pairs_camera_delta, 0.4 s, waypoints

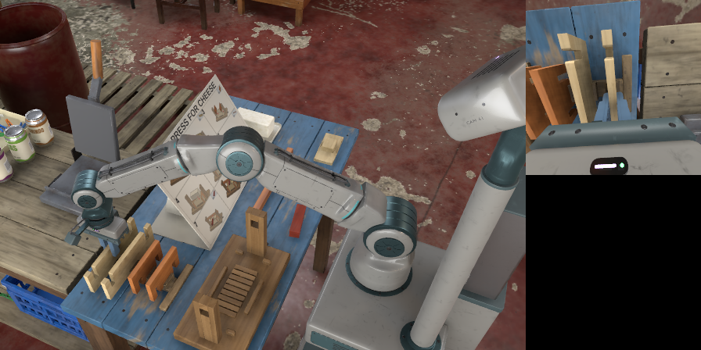R -385 190 1256, 0 71 71, -92 -27 27, 11. Base. Camera 1888, 0 -70 -71

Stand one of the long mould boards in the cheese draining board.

position x=+0 y=-10 z=-10 grip=-11 | base forward=+0 left=+0 turn_left=+0.0
